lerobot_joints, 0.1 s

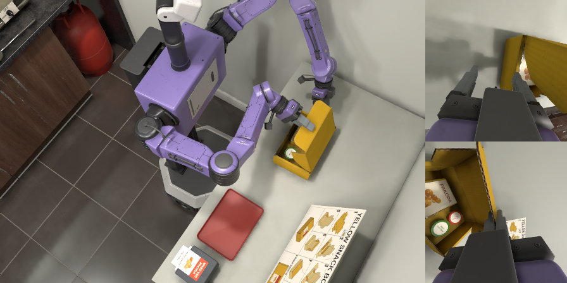R joints 97 6 80 107 -110 -116 54, 521 75 229, 91 -2 -42, 42 -2 91, 7. L joints 138 34 9 109 -23 -25 9, 518 254 73, 25 -30 -92, -11 -95 28, 78. Torso joints 780. Base. Camera 607 -582 1531, -26 31 -91, 86 50 -8
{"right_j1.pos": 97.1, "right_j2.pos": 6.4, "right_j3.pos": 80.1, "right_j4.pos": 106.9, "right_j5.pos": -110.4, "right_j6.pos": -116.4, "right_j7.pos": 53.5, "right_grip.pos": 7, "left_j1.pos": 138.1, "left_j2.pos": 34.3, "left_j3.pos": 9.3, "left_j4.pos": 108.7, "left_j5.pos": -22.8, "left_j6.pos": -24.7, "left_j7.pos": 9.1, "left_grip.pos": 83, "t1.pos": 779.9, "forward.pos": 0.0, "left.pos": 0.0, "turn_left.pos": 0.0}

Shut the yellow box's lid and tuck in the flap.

{"right_j1.pos": 97.2, "right_j2.pos": 5.1, "right_j3.pos": 75.8, "right_j4.pos": 100.4, "right_j5.pos": -120.4, "right_j6.pos": -110.2, "right_j7.pos": 51.2, "right_grip.pos": 0, "left_j1.pos": 136.5, "left_j2.pos": 31.7, "left_j3.pos": 8.8, "left_j4.pos": 108.3, "left_j5.pos": -23.6, "left_j6.pos": -23.6, "left_j7.pos": 9.6, "left_grip.pos": 83, "t1.pos": 779.6, "forward.pos": 0.0, "left.pos": 0.0, "turn_left.pos": 0.0}
